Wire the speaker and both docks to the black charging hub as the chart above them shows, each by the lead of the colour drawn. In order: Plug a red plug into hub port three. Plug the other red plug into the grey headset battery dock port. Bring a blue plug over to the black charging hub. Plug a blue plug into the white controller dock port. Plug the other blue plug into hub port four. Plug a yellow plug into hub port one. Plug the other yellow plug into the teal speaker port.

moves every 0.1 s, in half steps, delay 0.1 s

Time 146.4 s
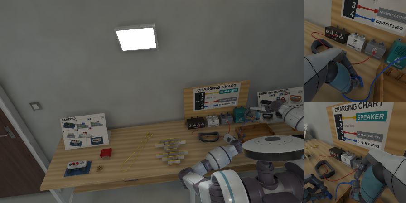C535 R667805579447582481453491588000t525542633i527570636m509555585e746765460 L632837558553570548567500426000t518449651i526437653m509444579e521819461

L492504493t504504500i499496500m500501507
L490506492t503517502i497482502m500502513
L490506490t503519502i497480502m500501511
L490506490i498484501m500502505
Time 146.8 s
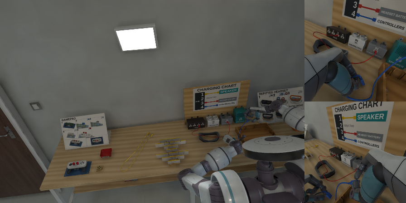C535 R667805579447582481453491588000t525542633i527570636m509555585e746765460 L630839557553570548567500426001t521458652i524427654m509446588e519820460

L490502490m500499503
L490500492
L490494492
L492486493
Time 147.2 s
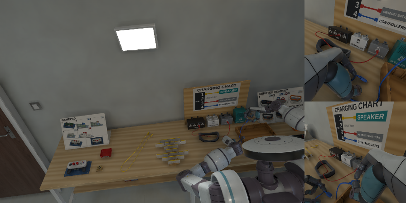C535 R667805579447582481453491588000t525542633i527570636m509555585e746765460 L628839554553570548567500426018t521468653i523415655m509445593e517821458

L495476495e491488508
L495466497e492484512
L498452498e495484515
L498446498e499484516
